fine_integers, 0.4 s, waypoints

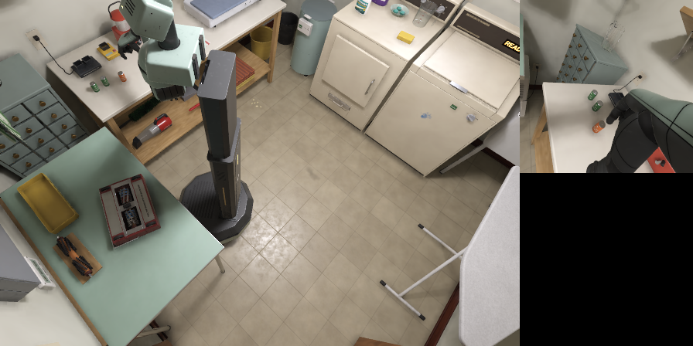R 496 -474 214, 0 -1 -100, 100 7 0, 53, tips 20 5 149, 20 102 149, 7 52 90, -14 48 80. Base. Camera -313 718 1359, 0 -45 -89, -99 -13 6
49558,-47410,21399,21426,22909,-82,5327,1980,501,14875,1970,10236,14946,741,5239,9018,-1370,4840,7973,0,0,0

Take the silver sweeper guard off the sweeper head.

54482,-38706,20399,20603,23713,145,3167,2096,2155,13007,2110,9139,13271,740,5238,9005,-1379,4785,7971,-7,0,-4
